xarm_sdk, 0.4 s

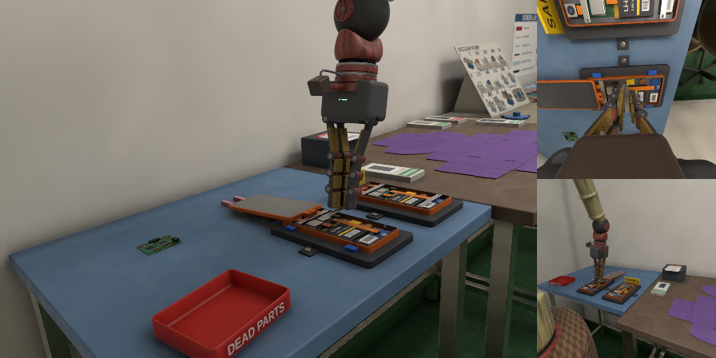R 383 328 864, -9 19 -98, -93 -38 1, 9. Base. Camera -174 650 1088, 91 -32 -28, -35 -93 -8
arm.set_servo_cartesian([383.3, 328.5, 863.6, 179.3, 11.9, -67.9])
arm.set_gripper_position(55)
base.move(0.0, 0.0, 0.0)

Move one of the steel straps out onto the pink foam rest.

arm.set_servo_cartesian([472.2, 363.0, 862.5, 179.6, 12.1, -67.8])
arm.set_gripper_position(50)
base.move(-0.1, 0.0, 0.0)
